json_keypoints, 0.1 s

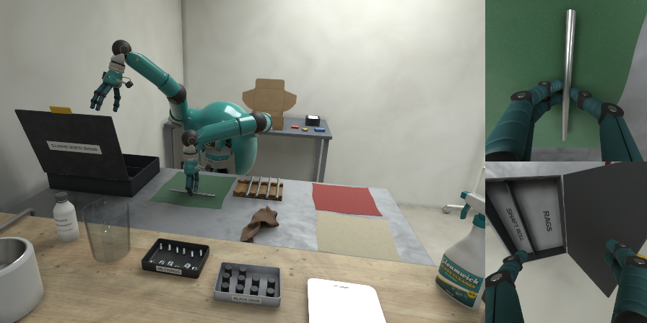R 590 -344 360, 25 -25 -93, 97 1 26, 120, tips 0 -69 145, 12 68 147, -12 68 146. L 576 -1 20, 1 0 -100, 100 2 1, 8, tips 0 13 145, 12 -12 146, -12 -12 145. Base. Camera 1723 395 621, -92 -15 -36, -17 99 3
{"right": {"points": [560.3, -313.4, 472.1, 522.6, -344.2, 341.9, 658.1, -343.1, 377.9], "thumb": [0.0, -69.1, 145.3], "index": [11.5, 68.1, 146.8], "middle": [-11.5, 68.2, 146.3]}, "left": {"points": [575.0, -0.8, 139.6, 590.0, -0.2, 19.7, 561.6, -0.9, 19.6], "thumb": [0.0, 13.5, 145.1], "index": [11.5, -12.1, 146.3], "middle": [-11.5, -12.0, 145.4]}, "base": [0.0, 0.0, 0.000]}

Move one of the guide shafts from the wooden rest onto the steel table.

{"right": {"points": [560.2, -313.4, 472.1, 522.5, -344.2, 341.9, 658.0, -343.1, 377.9], "thumb": [0.0, -69.5, 145.8], "index": [11.5, 68.0, 146.9], "middle": [-11.5, 68.0, 146.3]}, "left": {"points": [574.7, -0.8, 138.2, 585.8, -0.4, 18.3, 565.8, -0.9, 18.1], "thumb": [0.0, 8.9, 143.5], "index": [11.5, -8.8, 145.2], "middle": [-11.5, -8.4, 143.9]}, "base": [0.0, -0.1, 0.000]}
